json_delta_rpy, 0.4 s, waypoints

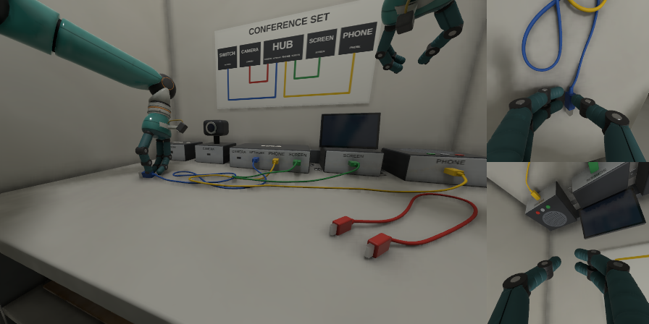R 682 13 1121, 77 -13 -63, 17 99 0, 20, tips 0 -19 145, 12 18 147, -12 18 147. L 355 512 873, -29 -16 -94, -82 -47 33, 11, tips 0 14 144, 12 -14 146, -12 -15 147. Base. Head 38 12. Camera 171 57 982, 77 60 -21, 62 -79 0

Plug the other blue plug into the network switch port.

{"right": {"position": {"x": 0.1, "y": 0.4, "z": -0.2}, "thumb": {"thumb_x": 0.0, "thumb_y": -0.1, "thumb_z": -0.3}, "index": {"index_x": 0.0, "index_y": -0.2, "index_z": -0.2}, "middle": {"middle_x": 0.0, "middle_y": -0.3, "middle_z": -0.2}}, "left": {"position": {"x": -10.6, "y": -5.6, "z": -4.6}, "rotation": {"roll": 3.4, "pitch": -5.4, "yaw": -0.1}, "grip": 0.12, "thumb": {"thumb_x": 0.0, "thumb_y": 3.1, "thumb_z": 1.6}, "index": {"index_x": 0.0, "index_y": -0.3, "index_z": 0.2}, "middle": {"middle_x": 0.0, "middle_y": -0.1, "middle_z": 0.2}}, "base": {"forward": -0.1, "left": 0.1, "turn_left": 0.0}}
